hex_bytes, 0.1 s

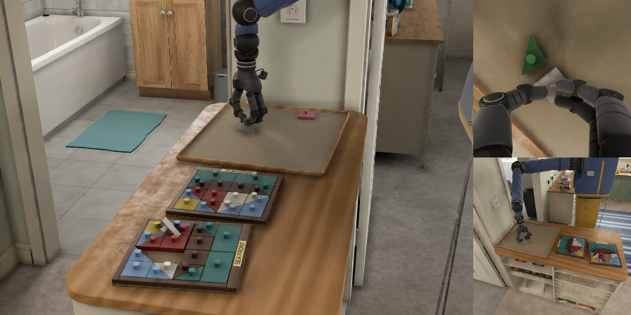R 20 744 1909, -1 100 0, 60 0 -80, 12, tips 0 -19 159, 15 15 160, -15 15 160. Base. Camera 777, -1 42 91, 100 2 0

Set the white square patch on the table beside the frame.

7FF7FF829800800800F9E8008107FE8007E37FA8007E47FA800800800
